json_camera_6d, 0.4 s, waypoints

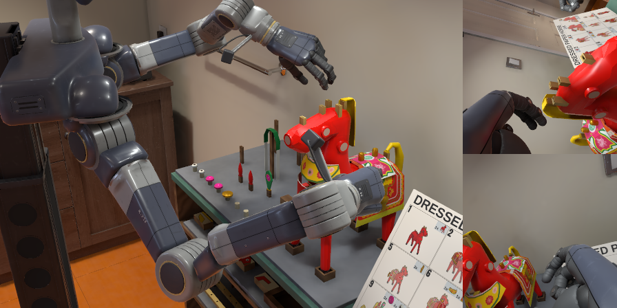R 203 54 1003, -14 9 99, 95 -26 15, 20, tips 17 23 106, 17 72 107, 6 44 74, -10 40 66, -21 39 60. L 186 -163 1232, 57 58 59, -61 -18 77, 54, tips 15 -12 124, 23 -79 125, 6 -82 125, -10 -41 66, -21 -39 60. Base. Camera 832, -4 -90 -44
{"right": {"position": [0.203, 0.054, 1.003], "rotation": [-0.270, -0.962, 0.050, 0.953, -0.260, 0.155], "gripper": 0.020, "thumb": [0.017, 0.023, 0.106], "index": [0.017, 0.072, 0.107], "middle": [0.006, 0.044, 0.074], "ring": [-0.010, 0.040, 0.066], "little": [-0.021, 0.039, 0.060]}, "left": {"position": [0.186, -0.163, 1.232], "rotation": [-0.549, 0.796, -0.256, -0.615, -0.177, 0.769], "gripper": 0.054, "thumb": [0.015, -0.012, 0.124], "index": [0.023, -0.079, 0.125], "middle": [0.006, -0.082, 0.125], "ring": [-0.010, -0.041, 0.066], "little": [-0.021, -0.039, 0.060]}, "base": [0.000, 0.000, 0.000]}

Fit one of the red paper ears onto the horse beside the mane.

{"right": {"position": [0.203, 0.054, 1.002], "rotation": [-0.270, -0.961, 0.051, 0.953, -0.260, 0.154], "gripper": 0.020, "thumb": [0.017, 0.023, 0.106], "index": [0.017, 0.072, 0.108], "middle": [0.006, 0.044, 0.073], "ring": [-0.010, 0.040, 0.066], "little": [-0.021, 0.039, 0.060]}, "left": {"position": [0.126, -0.131, 1.383], "rotation": [-0.394, 0.636, -0.663, -0.839, 0.047, 0.543], "gripper": 0.026, "thumb": [0.015, -0.026, 0.123], "index": [0.023, -0.066, 0.126], "middle": [0.006, -0.067, 0.125], "ring": [-0.009, -0.040, 0.066], "little": [-0.021, -0.039, 0.060]}, "base": [0.000, 0.000, 0.000]}
